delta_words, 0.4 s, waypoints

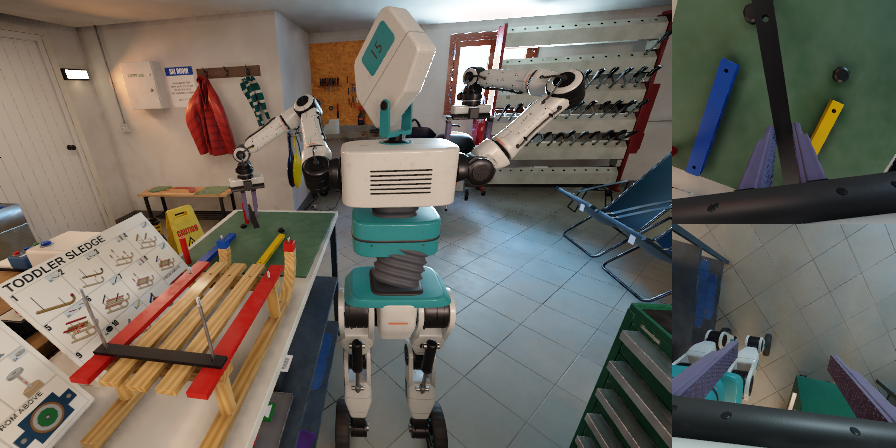R 487 236 1188, 0 100 0, 100 0 -5, 128. L -369 464 1180, 0 100 1, 93 0 38, 23. Base. Camera 602, -2 40 92, 100 4 0

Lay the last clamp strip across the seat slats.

R right 0 tipaway 0 L right 36 up 48 near 137 tipnear 1 ccw 21 close 23 B500500500
